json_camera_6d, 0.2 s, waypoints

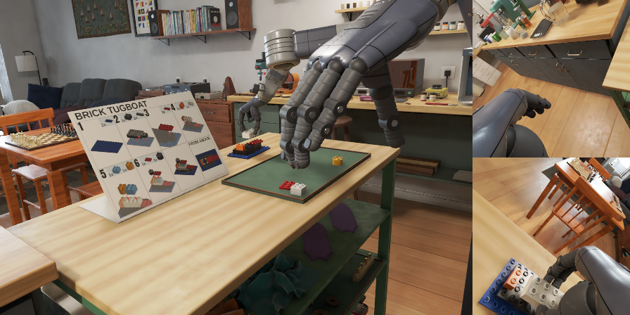R 53 -100 1393, 6 96 28, -82 -12 56, 27, tips 15 26 124, 23 68 125, 7 68 125, -10 43 56, -22 42 51. L 111 -14 374, 6 96 29, 96 -13 23, 96, tips 15 12 123, 21 -106 124, 4 -106 125, -13 -107 122, -28 -104 102. Base. Camera 396, -6 -96 -29
{"right": {"position": [0.053, -0.100, 1.393], "rotation": [-0.573, 0.264, -0.776, -0.818, -0.118, 0.563], "gripper": 0.027, "thumb": [0.015, 0.026, 0.124], "index": [0.023, 0.068, 0.125], "middle": [0.007, 0.068, 0.125], "ring": [-0.010, 0.043, 0.056], "little": [-0.022, 0.042, 0.051]}, "left": {"position": [0.111, -0.014, 0.374], "rotation": [-0.260, -0.264, 0.929, 0.964, -0.129, 0.233], "gripper": 0.096, "thumb": [0.015, 0.012, 0.123], "index": [0.021, -0.106, 0.124], "middle": [0.004, -0.106, 0.125], "ring": [-0.013, -0.107, 0.122], "little": [-0.028, -0.104, 0.102]}, "base": [0.000, 0.000, 0.000]}

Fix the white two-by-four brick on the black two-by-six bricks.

{"right": {"position": [0.038, -0.091, 1.402], "rotation": [-0.577, 0.268, -0.772, -0.815, -0.124, 0.566], "gripper": 0.013, "thumb": [0.016, 0.039, 0.121], "index": [0.023, 0.063, 0.124], "middle": [0.006, 0.062, 0.123], "ring": [-0.010, 0.043, 0.056], "little": [-0.022, 0.042, 0.051]}, "left": {"position": [0.110, -0.014, 0.375], "rotation": [-0.260, -0.265, 0.929, 0.964, -0.128, 0.233], "gripper": 0.096, "thumb": [0.015, 0.012, 0.123], "index": [0.021, -0.106, 0.124], "middle": [0.004, -0.106, 0.125], "ring": [-0.013, -0.107, 0.122], "little": [-0.028, -0.104, 0.102]}, "base": [0.000, 0.000, 0.000]}
